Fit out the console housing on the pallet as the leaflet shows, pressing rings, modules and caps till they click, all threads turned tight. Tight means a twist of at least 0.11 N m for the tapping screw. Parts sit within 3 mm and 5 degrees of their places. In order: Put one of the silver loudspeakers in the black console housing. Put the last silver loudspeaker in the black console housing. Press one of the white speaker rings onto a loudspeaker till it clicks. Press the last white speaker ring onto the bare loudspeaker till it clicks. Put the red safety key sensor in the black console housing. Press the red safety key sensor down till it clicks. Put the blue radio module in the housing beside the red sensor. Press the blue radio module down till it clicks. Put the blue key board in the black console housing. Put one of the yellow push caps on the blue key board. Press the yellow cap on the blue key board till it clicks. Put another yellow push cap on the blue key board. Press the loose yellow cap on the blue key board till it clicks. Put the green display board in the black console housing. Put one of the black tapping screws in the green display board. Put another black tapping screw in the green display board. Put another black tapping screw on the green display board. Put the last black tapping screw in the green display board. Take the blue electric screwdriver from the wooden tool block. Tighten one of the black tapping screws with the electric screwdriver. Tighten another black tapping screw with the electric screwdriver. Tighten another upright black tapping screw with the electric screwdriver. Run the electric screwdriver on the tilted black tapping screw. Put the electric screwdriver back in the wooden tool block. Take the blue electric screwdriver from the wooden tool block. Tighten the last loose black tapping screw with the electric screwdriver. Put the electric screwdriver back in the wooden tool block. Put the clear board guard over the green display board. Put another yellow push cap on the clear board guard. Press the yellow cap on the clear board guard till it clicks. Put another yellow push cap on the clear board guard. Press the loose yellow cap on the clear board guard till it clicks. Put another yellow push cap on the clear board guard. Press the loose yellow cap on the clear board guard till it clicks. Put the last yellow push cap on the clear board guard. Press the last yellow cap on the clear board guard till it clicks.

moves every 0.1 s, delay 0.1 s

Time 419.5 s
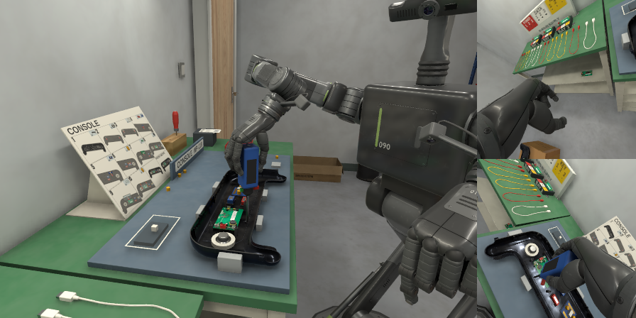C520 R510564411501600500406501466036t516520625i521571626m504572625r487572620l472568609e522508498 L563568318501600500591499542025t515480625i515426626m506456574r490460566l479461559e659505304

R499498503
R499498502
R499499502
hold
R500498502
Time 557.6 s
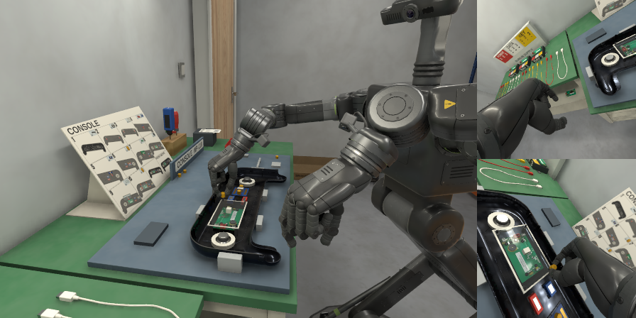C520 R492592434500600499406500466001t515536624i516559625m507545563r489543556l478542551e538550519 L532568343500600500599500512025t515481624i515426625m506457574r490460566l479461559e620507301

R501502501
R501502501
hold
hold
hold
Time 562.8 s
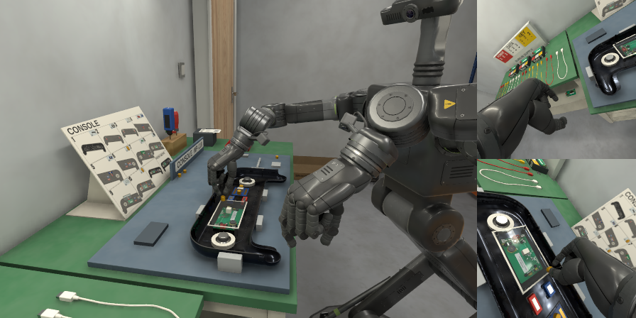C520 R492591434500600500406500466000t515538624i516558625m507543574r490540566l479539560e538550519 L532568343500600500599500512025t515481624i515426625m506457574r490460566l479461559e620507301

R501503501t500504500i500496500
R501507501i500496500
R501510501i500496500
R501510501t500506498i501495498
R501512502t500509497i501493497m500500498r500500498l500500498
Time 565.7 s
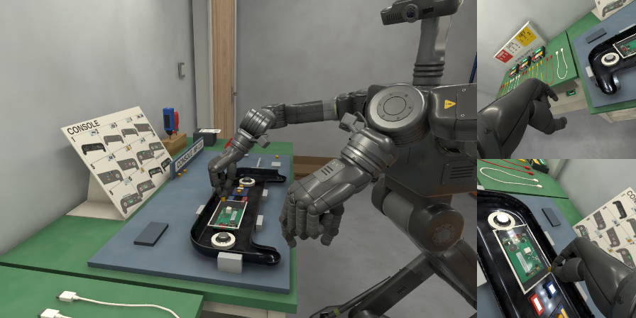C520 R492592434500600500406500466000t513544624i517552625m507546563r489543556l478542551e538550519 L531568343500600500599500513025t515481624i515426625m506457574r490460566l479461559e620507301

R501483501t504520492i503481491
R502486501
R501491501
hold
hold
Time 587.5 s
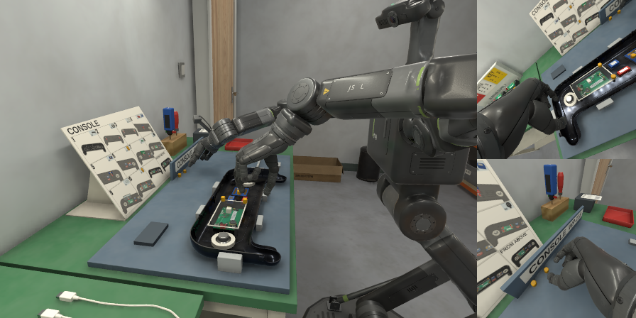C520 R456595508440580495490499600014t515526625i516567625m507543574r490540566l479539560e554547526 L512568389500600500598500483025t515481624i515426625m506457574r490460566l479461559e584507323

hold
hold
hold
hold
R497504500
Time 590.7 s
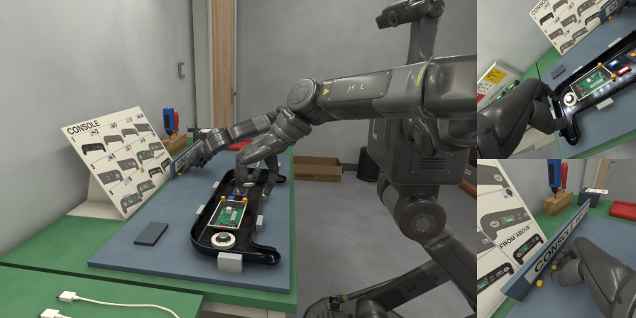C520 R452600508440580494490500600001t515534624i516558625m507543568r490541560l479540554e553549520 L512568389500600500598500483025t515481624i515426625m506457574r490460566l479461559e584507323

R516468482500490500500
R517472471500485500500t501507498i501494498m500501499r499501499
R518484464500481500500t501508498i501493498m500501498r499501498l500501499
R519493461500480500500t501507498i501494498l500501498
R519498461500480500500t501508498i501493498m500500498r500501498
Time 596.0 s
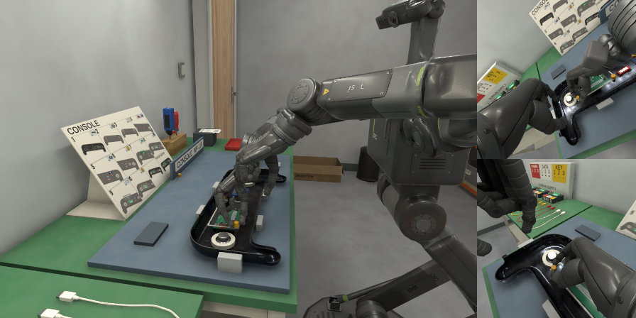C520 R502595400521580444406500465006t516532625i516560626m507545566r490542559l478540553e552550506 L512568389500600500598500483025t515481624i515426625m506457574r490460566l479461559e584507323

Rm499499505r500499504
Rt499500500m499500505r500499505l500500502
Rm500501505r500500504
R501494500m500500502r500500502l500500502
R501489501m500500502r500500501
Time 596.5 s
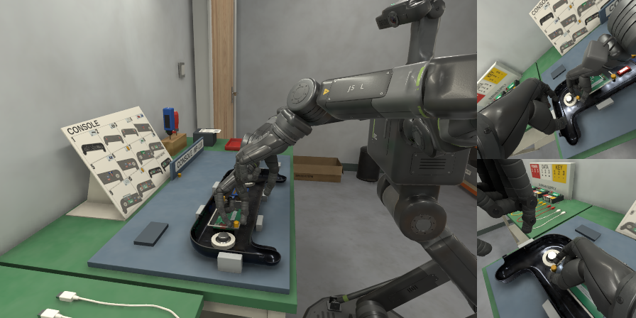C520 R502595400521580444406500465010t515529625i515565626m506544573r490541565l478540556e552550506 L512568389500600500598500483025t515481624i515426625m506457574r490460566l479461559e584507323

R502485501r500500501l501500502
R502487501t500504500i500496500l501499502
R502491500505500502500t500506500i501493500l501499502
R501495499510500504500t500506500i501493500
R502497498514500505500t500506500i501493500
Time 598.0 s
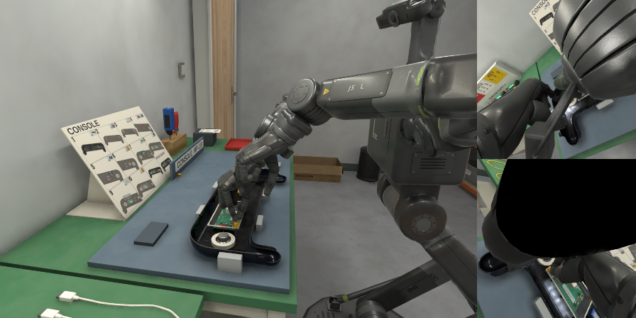C520 R502590399502600493406500466000t515540624i517551626m506544571r490540563l479539557e552537486 L512568389500600500598500483025t515481624i515426625m506457574r490460566l479461559e584506323

R501499500504500502500
R501499500502500501500
Rt500504498
hold
Ri501496499
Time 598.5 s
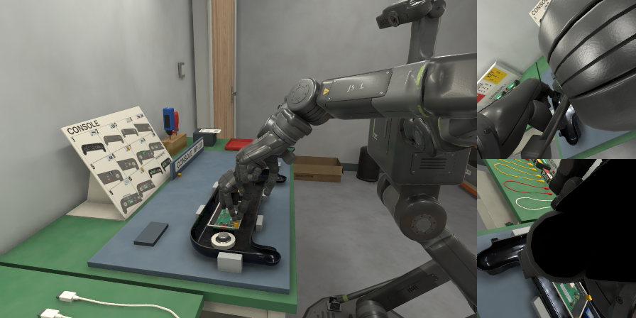C520 R502591399500600500406500466000t515540624i517551625m506544568r490541561l478540555e553538483 L512568389500600500598500482025t515481624i515426625m506457574r490460566l479461559e584506323

hold
R501500501
R501504501t501503499
R501509501
R501511501
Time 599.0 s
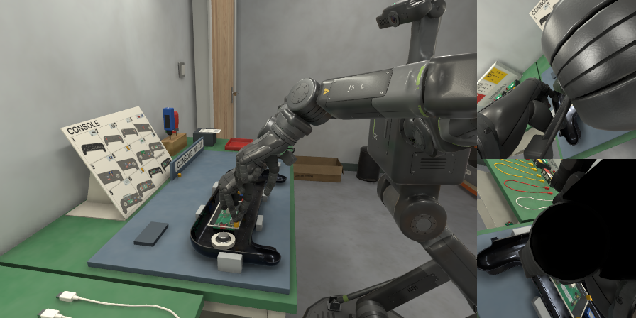C520 R502592399500600500406500466000t515539624i517550625m506544568r490541561l478540555e553539483 L512568389500600500598500483025t515481624i515426625m506457574r490460566l479461559e584506323

R502512501t501507498i501494498
R502514501t501515494i502487494m500500499r500500499l501500499
R502515502t502521492i503481491m500500497r500501498l500501498
R501515502r500500497
Rm500500497r500501497l500501498
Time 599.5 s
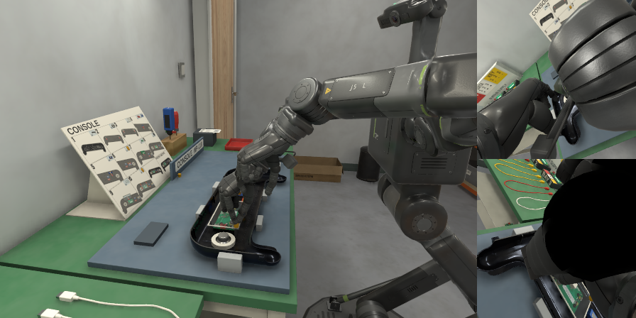C520 R502593399498600499406498466000t514540624i517550625m506544567r490542559l478541554e553539483 L513568389500600500598500483025t515481624i515426625m506457574r490460566l479461559e584506323

Ri504480491m500501498l500501498
hold
Rm500501498r499501498l500500499
hold
hold
R501517503
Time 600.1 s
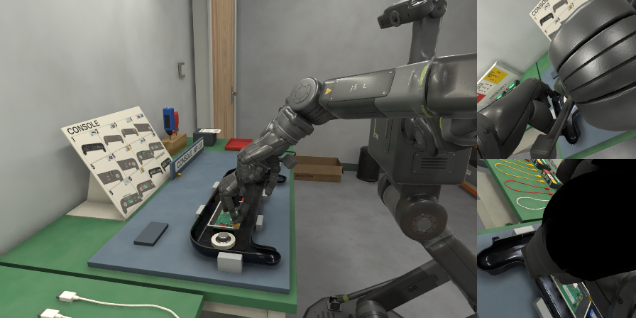C520 R502593399498600499406498466000t514541624i517550625m506545563r490543556l478542551e553539482 L513568389500600500598500483025t515481624i515426625m506457574r490460566l479461559e584506323

R501519503
hold
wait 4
R501520503
R501522503
hold
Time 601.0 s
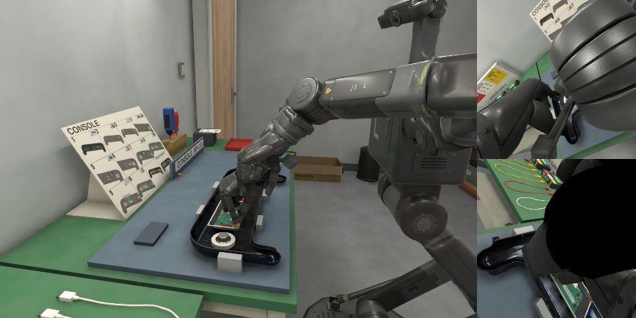C520 R502593399498600499406498466000t514540624i517549625m506545563r489543556l478542551e553540482 L513568389500600500598500483025t515481624i515426625m506457574r490460566l479461559e584506323

hold
hold
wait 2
R501514502 L493497499
R501508502 L488494497
R501503502 L482490495
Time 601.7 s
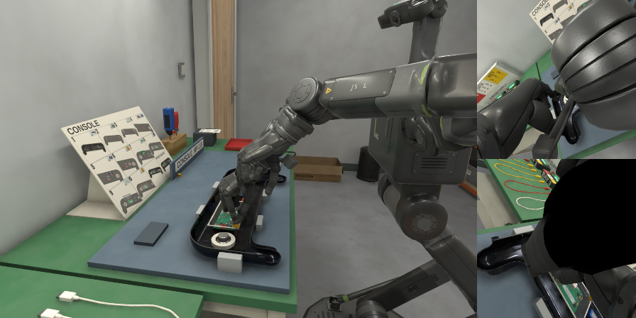C520 R502593399498600499406498466000t514541624i517550625m506545563r489543556l478542551e553540482 L513568389500600500598500482025t515481624i515426625m506457574r490460566l479461559e584506323

R502499502e500502500 L479488493
R502496502 L479486487
R502494502t504520492i504481491 L482485480
L492482469
R502496501 L502479458
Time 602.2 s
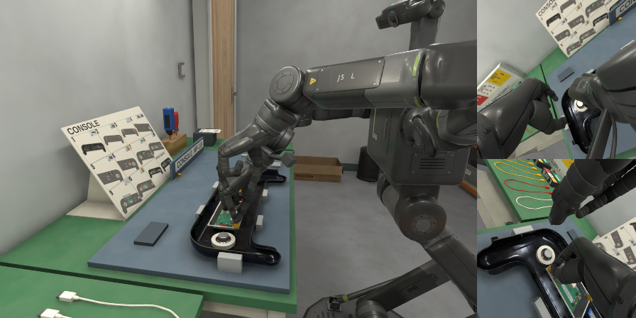C520 R502592399500600500406500466000t513541624i517549625m506545563r489543556l478542551e553539483 L502562383500600500598500482025t515481624i515426625m506457574r490460566l479461559e583504324

R501496501 L515477452
R501495500 L525478454
R501494501 L530480459
R501493501 L529483466
R500493502t503515494i503484493m500501499r500501499l500501499 L521487475e499548501
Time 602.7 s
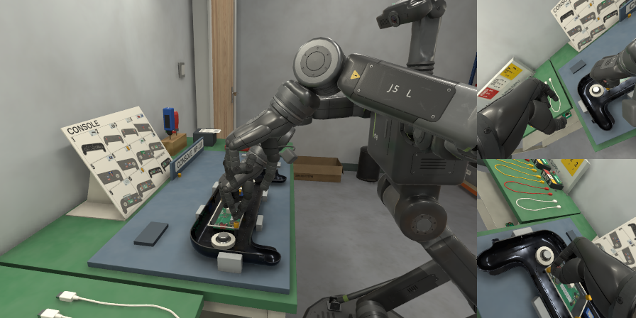C520 R502590399500600500406500466000t513541624i517550625m506545563r489543556l478542551e553538483 L510552361499600501598501482025t515481624i515426625m506457574r490460566l479461559e594530314

R500495502t502506498i502494498m500501497r500501498l500501498 L513491484e501524501
Rt502502499i501498499m500500499r500501500l501500500
Rt501502499m500499503r500499502l501499502 L503498498
Rm500498505r500498504l501498503
Rm500499505r500498504l501498503
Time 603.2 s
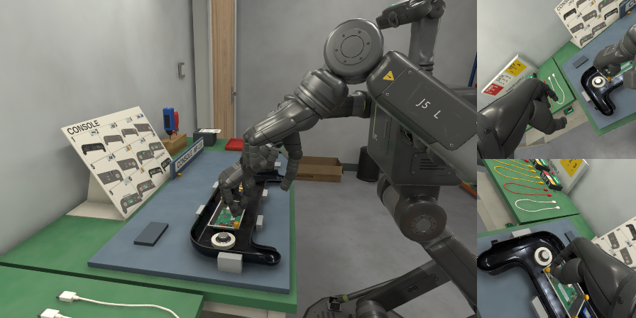C520 R502588399500600500406500466000t514540624i518551625m506545562r490543556l478542551e553537483 L515548353500600500598500482025t515481624i515426625m506457574r490460566l479461559e594543315

hold
Ri501497499m500500502
Rr500500501l500500501
Rm500500501
Ri500497499
L501498502
L502498502
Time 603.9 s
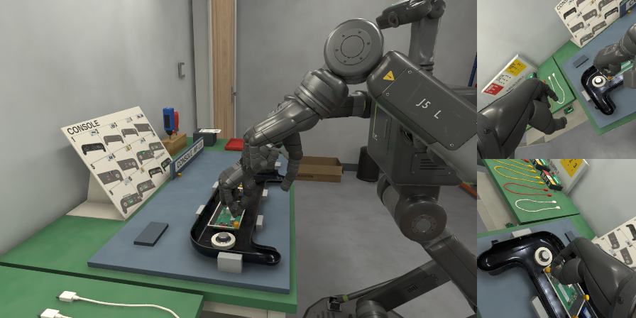C520 R502588399500600500406500466000t514540624i518551625m506544568r490541560l478540555e553537483 L515548353500600500598500483025t515481624i515426625m506457574r490460566l479461559e594543315

hold
hold
hold
R501490501
R501481501
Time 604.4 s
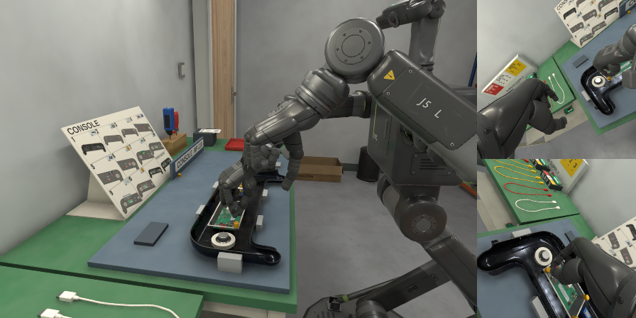C520 R502588399500600500406500466000t514540624i518551625m506544568r490541560l478540555e553537483 L516548353500600500598500482025t515481624i515426625m506457574r490460566l479461559e594543315

R501476501
R501479501
R501486501
hold
hold
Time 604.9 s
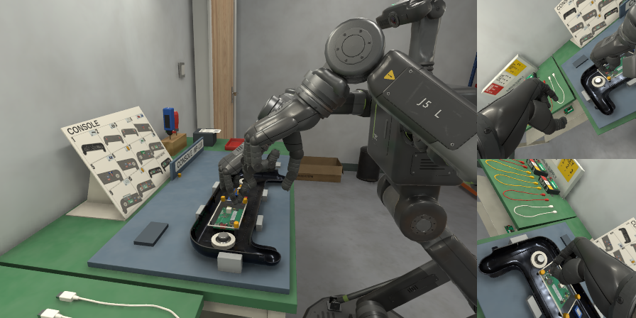C520 R502579399500600500406500466000t514540624i518551625m506544568r490541560l478540555e553532483 L516548353500600500598500482025t515481624i515426625m506457574r490460566l479461559e594543315

hold
R501499501
B500500501
B500504510
B501510526
B502516543
B502520556
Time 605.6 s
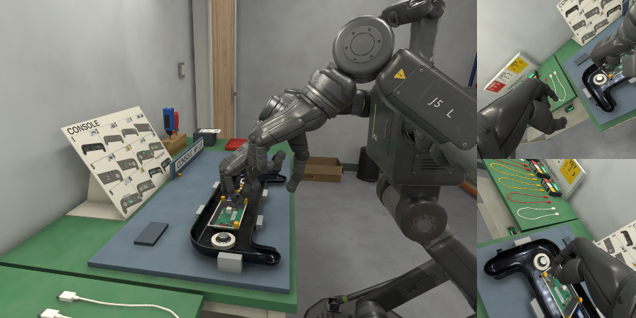C520 R503579394500600499407499463000t514540624i518551625m506544568r490541560l478540555e551532479 L519548348500600499599500486025t515481624i515426625m506457574r490460566l479461559e599543312

B502523563
B502523562
B502520555
B501515542
L500497505 B500509525
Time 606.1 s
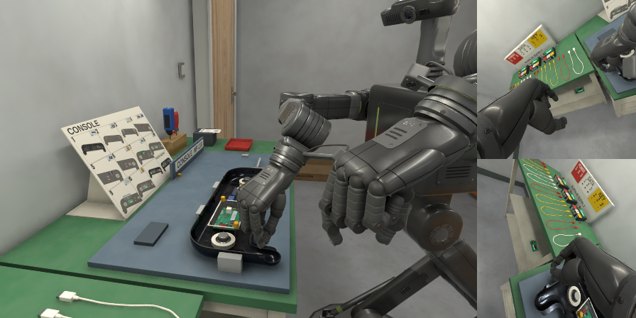C520 R516580355500600500418500443000t514540624i518551625m506544568r490541560l478540555e544532450 L541548314500600500600500508025t515481624i515426625m506457574r490460566l479461559e626543297

hold
hold
hold
hold
hold
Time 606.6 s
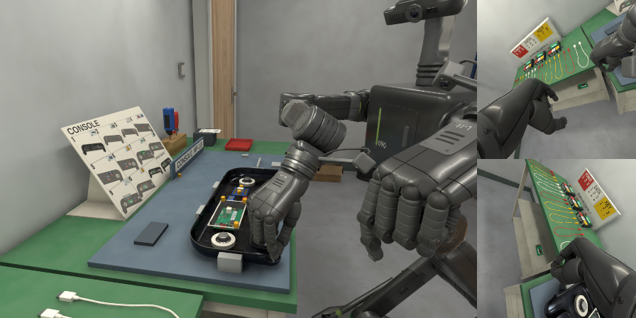C520 R519579350500600500420499440000t514540624i518551625m506544568r490541560l478540555e543532445 L546548310500600499599500512025t515481624i515426625m506457574r490460566l479461559e632542295

hold
hold
hold
hold
hold
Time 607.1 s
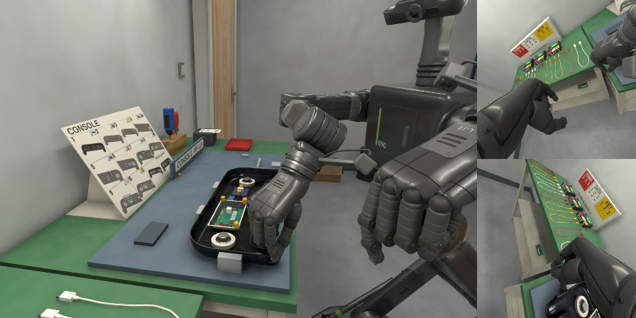C520 R520579349500600500420500440000t514540624i518551625m506544568r490541560l478540555e543532444 L546548309500600500599500512025t515481624i515426625m506457574r490460566l479461559e632542295

hold
R497499510499504500500t501502499i500498499m500500501
R493500522499508500500t501496500i500504501m500500503r500500502l501500502
R486501534498514501500t500489500i498513501m500499505r500498503l501499504
R483502541497518501500t500486500i498516500m500500505r500498504
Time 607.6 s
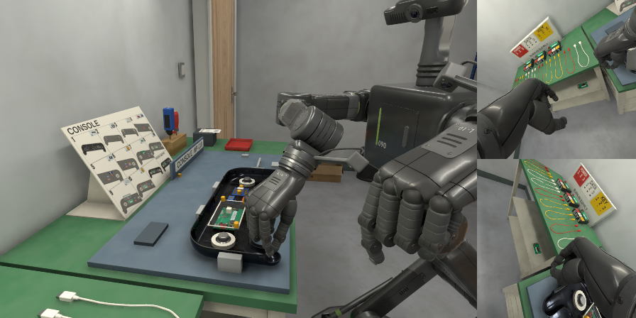C520 R518580354499600499416499446000t515538623i518554626m506544570r490541561l479540556e542532447 L546548309500600500599500512025t515481624i515426625m506457574r490460566l479461559e632543295

R480502545497520501500t500489501r500499503
R480503546497520502500i499506500r500500502l500500502
R481503545497520502500t500499500i499502500m500500501l500500501
R481502546497521502500r500501501e492504526
R480502545497521502500t500501500
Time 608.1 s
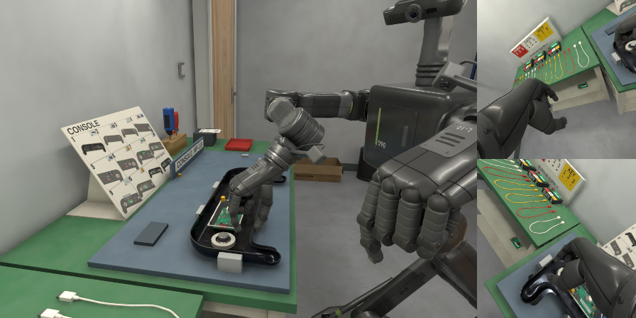C520 R507581376495600494403494478015t515526624i515568626m506544574r490540565l479539560e535532463 L546548309500600500599500512025t515481624i515426625m506457574r490460566l479461559e632543295

R480503545497520502500
R480503546497520501500
R481503545497520501500
R481503546497521502500
R481503545498520502500
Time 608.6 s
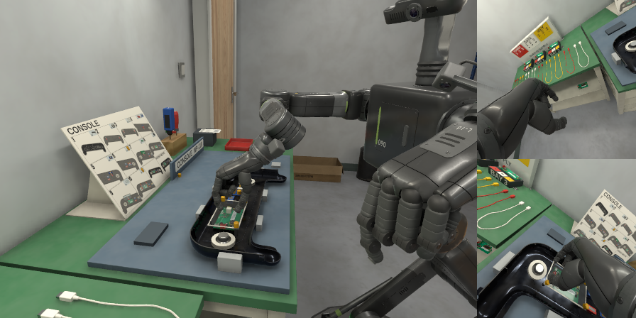C520 R497583398489599490401491514015t514526624i515568626m506544574r490540566l479539560e532534478 L546548309500600500599500512025t515481624i515426625m506457574r490460566l479461559e633543295

R480502545497520502500
R480502545497520502500
R480503546497521502500e500508522
R481503546497521502500
R481503545497520502500
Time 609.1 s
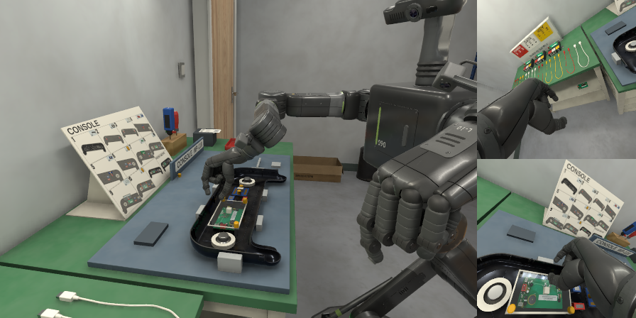C520 R487585420483598490413489548014t514526624i515568626m506544574r490540566l479539560e531536490 L546548309500600500599500512025t515481624i515426625m506457574r490460566l479461559e633543295

R480502545497520502500
R480503544497520502500
R481503545497521502500
R481502545497521502500
R481502545497520502500e502499514
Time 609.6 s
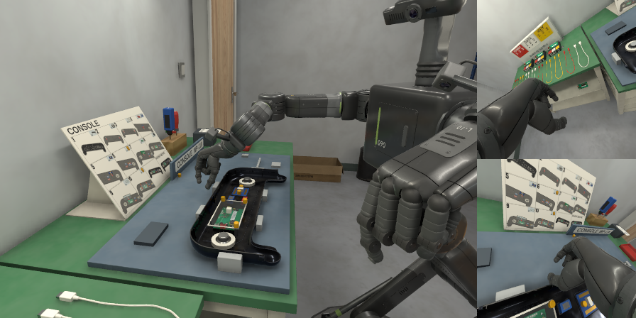C520 R476587443476597492435490576014t515526624i515568626m506544574r490540566l479539560e532538500 L546548309500600500599500512025t515481624i515426625m506457574r490460566l479461559e632543295

R480503545497520502500e502494512
R480503544497520502500
R480502545497521502500
R481503545497521502500
R481502545497521502500
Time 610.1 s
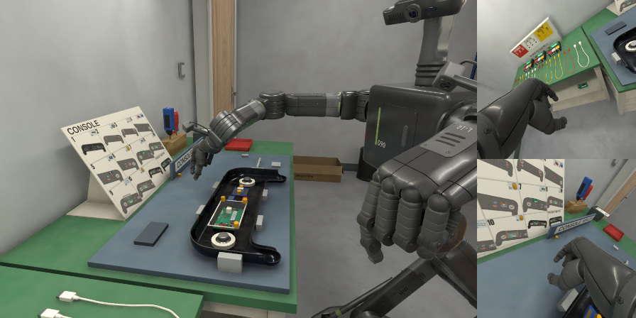C520 R466588465471596496466493594014t515526624i515568626m506544574r490540566l479539560e534537507 L546548309500600500599500512025t515481624i515426625m506457574r490460566l479461559e632543295

R481502545496520502500
R481503544496520502500
R480503544497520502500
R481503543498520502500
R482504541498519503500
